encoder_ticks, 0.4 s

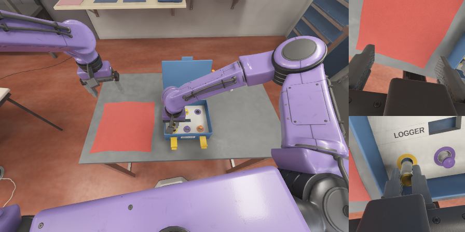R joints 107 24 56 112 -66 -70 110, 406 -60 80, 0 0 -100, -14 -99 0, 18. L joints 151 7 15 99 1 -65 38, 513 184 254, 0 0 -100, 0 -100 0, 94. Torso joints 838. Base. Head -10 60. Camera 116 -11 677, 49 -9 -87, -17 -98 0
3262,2325,2683,3328,1297,1253,3297,18,3761,2132,2224,3170,2056,1310,2476,94,838,0,0,2048,1935,2730

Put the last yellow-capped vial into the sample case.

3237,2310,2665,3316,1261,1280,3302,12,3761,2132,2224,3170,2056,1310,2476,94,838,0,0,2048,1935,2730
